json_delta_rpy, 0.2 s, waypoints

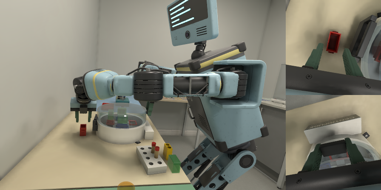R 351 -3 130, 8 1 -100, -16 99 0, 50. L 680 103 90, 14 -38 -91, -94 -34 0, 44. Base. Camera 415 819 366, -3 -99 -17, -99 1 10

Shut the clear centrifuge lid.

{"right": {"position": {"x": -1.7, "y": 0.1, "z": 0.9}, "rotation": {"roll": 0.0, "pitch": 0.5, "yaw": 0.0}, "grip": 0.40}, "left": {"position": {"x": 1.2, "y": -5.6, "z": -11.5}}, "base": {"forward": -0.1, "left": -0.1, "turn_left": 0.0}}
